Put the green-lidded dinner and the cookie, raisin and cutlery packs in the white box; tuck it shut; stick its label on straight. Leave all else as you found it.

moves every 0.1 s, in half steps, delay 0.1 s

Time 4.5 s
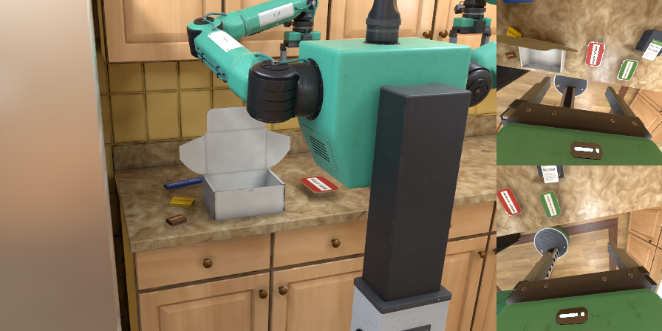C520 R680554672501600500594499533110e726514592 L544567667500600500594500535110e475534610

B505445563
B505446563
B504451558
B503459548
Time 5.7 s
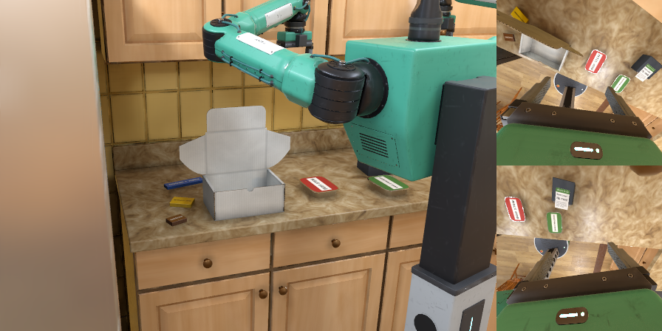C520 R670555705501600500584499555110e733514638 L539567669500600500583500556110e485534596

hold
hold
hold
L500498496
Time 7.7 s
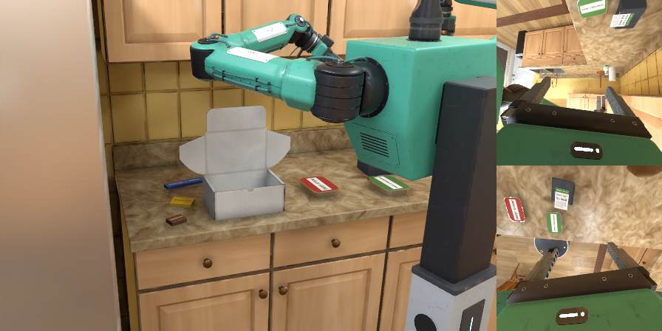C520 R670555705501600500584499555110e733514638 L584560664588547509490499599110e475547589

L527434514419442424500e482538482
R500496496 L508440525412444423500e479542479
L490452534404446420500e480542476
L471470541399448420500
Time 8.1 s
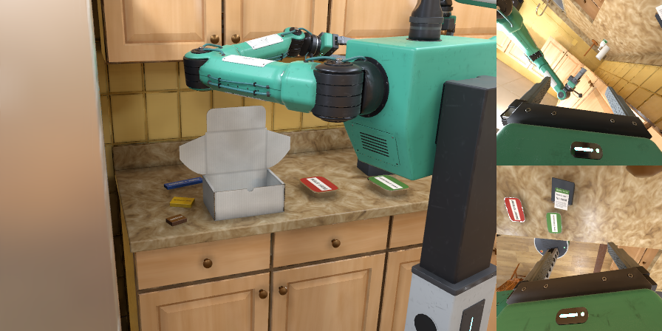C520 R670555705501600500584500555110e733514638 L587548670595507531472567569110e471554585

L454488547397448419500
L441512548394448418500
L432540544394450418500
L426568536391450417500
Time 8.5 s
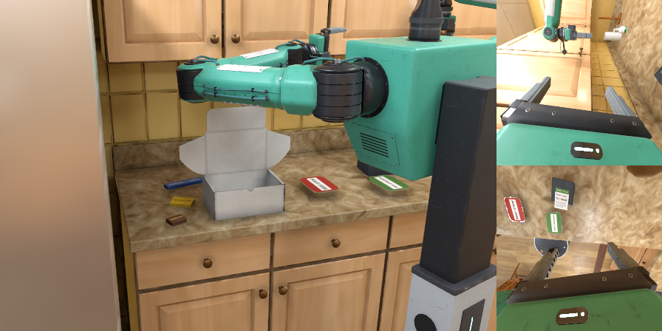C520 R670555705501600500584499555110e733514638 L575550680575492565513599497110e467561579

L423592524393448421500e488536475
L424612508396448426500e488526475
L427630486399446429500e487524473
L432640464402442434500e487522473
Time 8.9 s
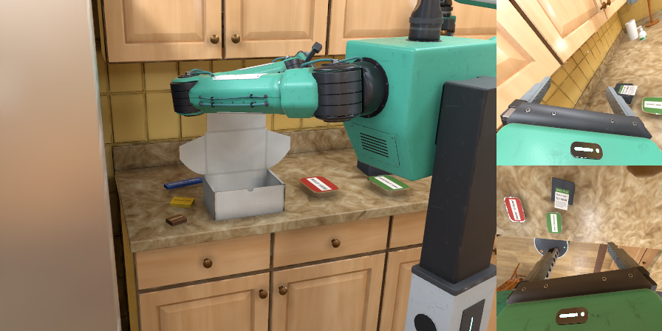C520 R670555705501600500584500555110e733514638 L560573682547517587570552452110e464568573

L438644441405440441500e490524474
L447642421409440448500e490522474
L454638404413440458500e491522476
L461624390419442466500e491516478
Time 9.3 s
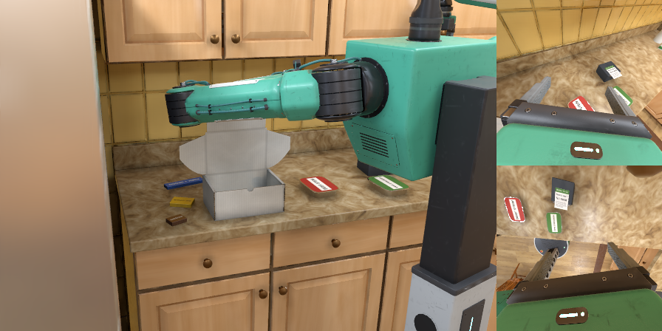C520 R670555705501600500584499555110e733514638 L548603667525559577597491476110e462574567

L465610381425444474500e492512479
L469596375429448481500
L473578375434452487500
L477562378441456493500
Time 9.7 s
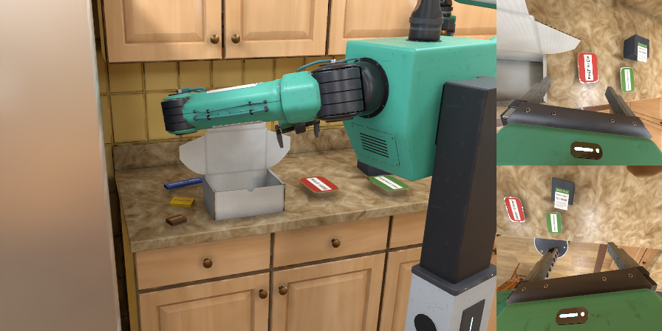C520 R670555705501600500584500555110e733514638 L542624642512588546594475523110e460577561

L479548383448462498500
L483536395454468502500
L485526405460472504500
L486518420467476505500
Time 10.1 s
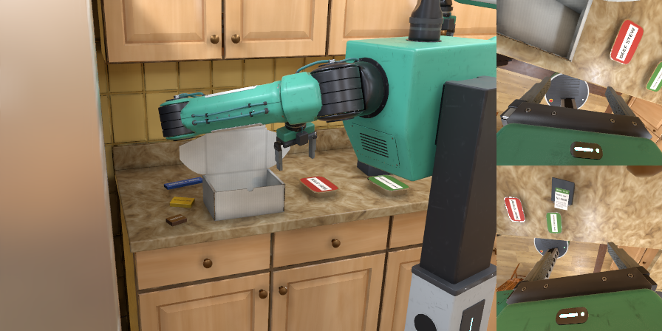C520 R670555705501600500584499555110e733514638 L538633620505599516584487553110e459579558

L487510435474482506500
L490506452480488505500
L494502465487492504500
L497500479492496502500
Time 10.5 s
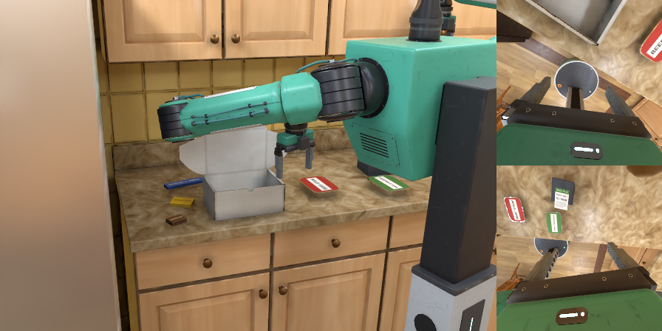C520 R670555705501600500584499555110e733514638 L537634609500600501578499562110e459580557

hold
hold
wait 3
L500498496
hold
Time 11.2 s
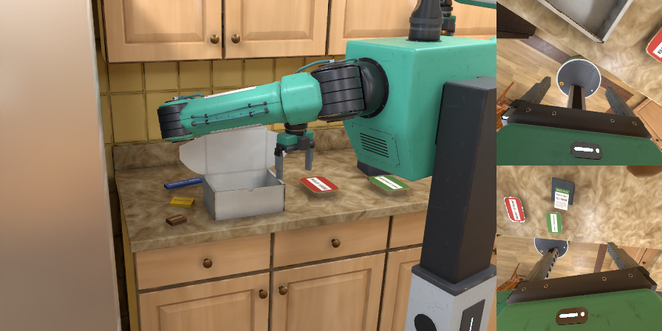C520 R670555705501600500584499555110e733514638 L536634608500600500578500563110e459580557

hold
hold
R500500496
R504508498500502500500
R509524500500506500500
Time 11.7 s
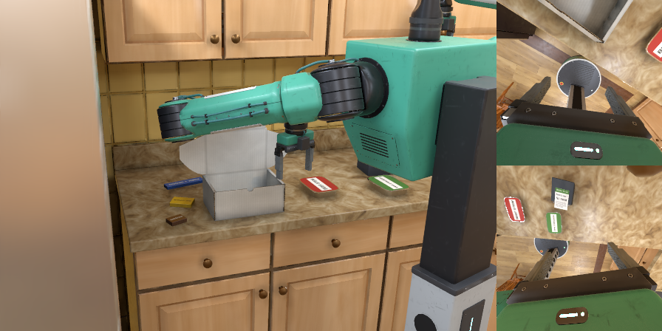C520 R671556705501600500584499554110e733515638 L536634608500600500578500563110e459580557

R514542502500512500500
R518562505497516499500
R519580507497516499500e511542510
R518598505497518499500e513556514
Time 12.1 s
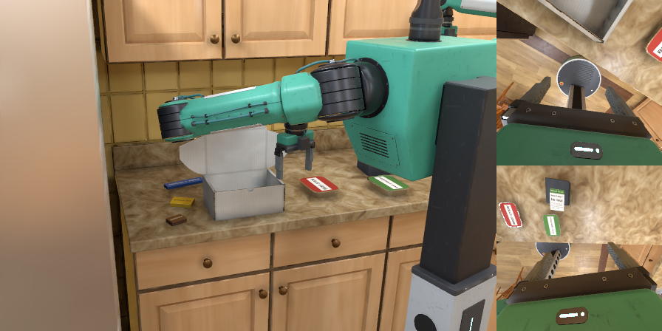C520 R674568707501600498589500546110e736521639 L536634608500600500578500563110e459580557

R512610501499520498500e514566515
R502620495498520496500e510572520 L498498496e501506497
R489632490496518497500e504578527
R475636485497514499500e500586529
